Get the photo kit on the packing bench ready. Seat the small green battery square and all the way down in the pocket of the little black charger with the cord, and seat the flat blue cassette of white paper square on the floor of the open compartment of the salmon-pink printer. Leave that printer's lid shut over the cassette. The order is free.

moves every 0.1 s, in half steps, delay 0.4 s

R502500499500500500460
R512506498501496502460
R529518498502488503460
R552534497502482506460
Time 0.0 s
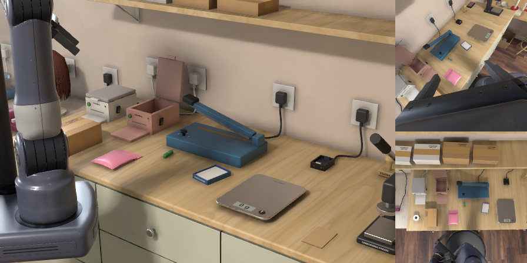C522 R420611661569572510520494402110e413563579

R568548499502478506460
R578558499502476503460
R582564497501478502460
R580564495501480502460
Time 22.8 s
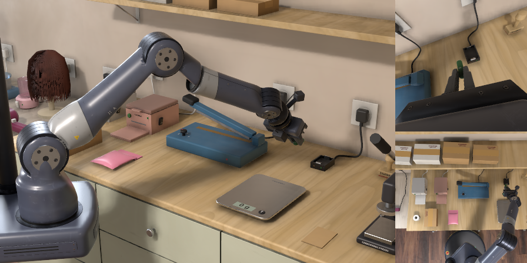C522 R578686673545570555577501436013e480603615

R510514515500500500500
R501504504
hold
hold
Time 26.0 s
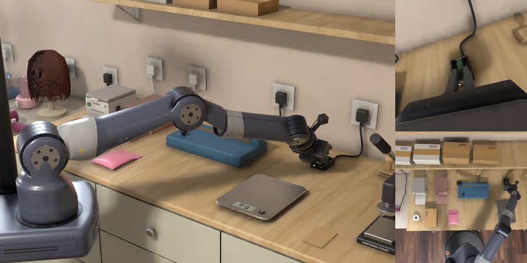C522 R596704683547564560579500439013e494639620

hold
hold
R498504497498500501510
R498504497498500501505
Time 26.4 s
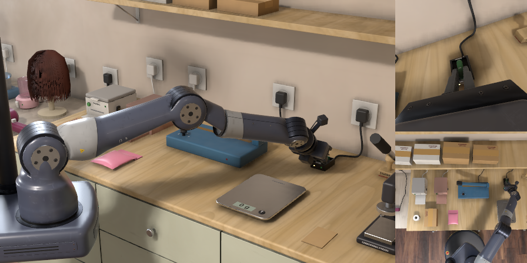C522 R596704683548564561579500438013e494639620

R497502500
hold
R496492498
R495476494
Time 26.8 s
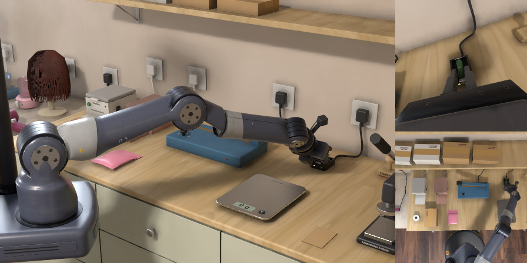C522 R596704683547564560579500438018e494639620

R494456492
R490448487498500501500
R480448475494500505500
R468446459487500510500
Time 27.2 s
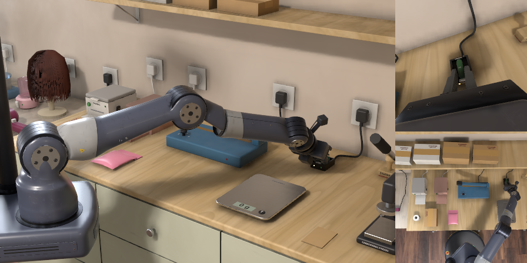C522 R596703683547565560579500438018e494637619

R460442450484500512500
R458444447483500514500
R464452452486500511540
R473464466489500509540
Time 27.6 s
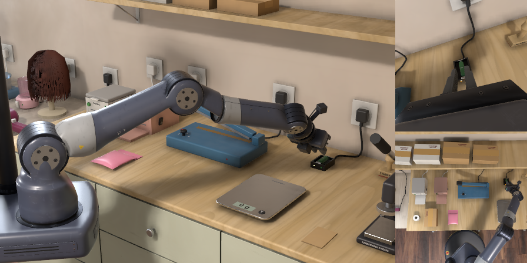C522 R592692678545569557579500438018e491624617

R484478480493500508540
R493490491498500504540
R496498495500500500540
R497498500500500500540
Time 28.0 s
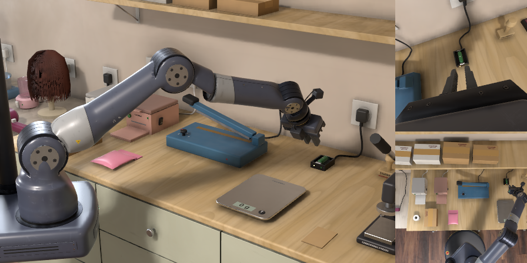C522 R585683669540577550579499438025e487613614

R497498500500500500540
R499498498500500500540
R499498498500500500536
hold
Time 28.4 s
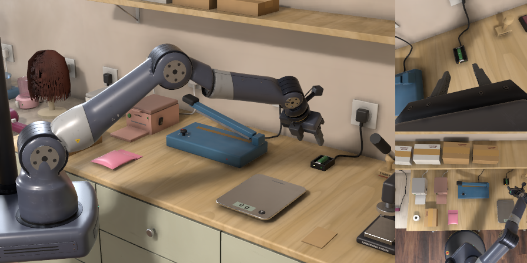C522 R584681667538579549579500438065e485610613

hold
hold
hold
hold
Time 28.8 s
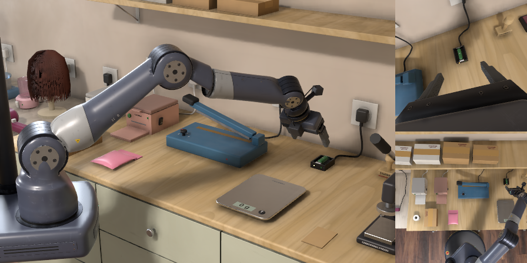C522 R584681667538579549579500438101e486610613

hold
hold
hold
hold
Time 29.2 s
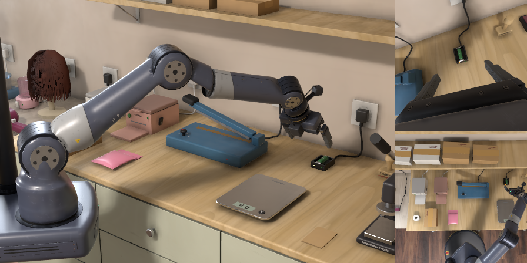C522 R584681667538579549579500438110e485610613

hold
hold
hold
hold
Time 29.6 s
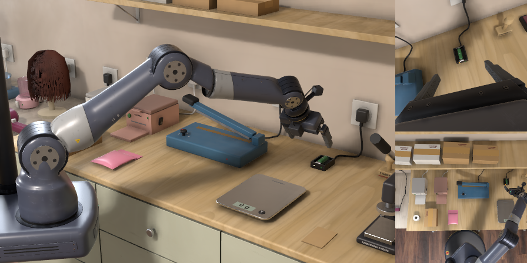C522 R584681667538579549579500438110e485610613

hold
hold
hold
hold
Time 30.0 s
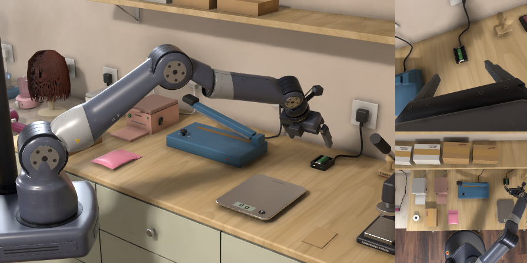C522 R584681667538579549579500438110e485610613

hold
hold
hold
hold
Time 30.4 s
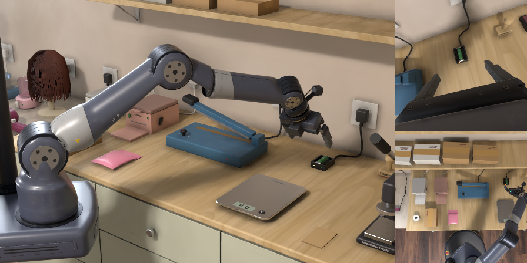C522 R584681667538579549579500438110e485610613

done
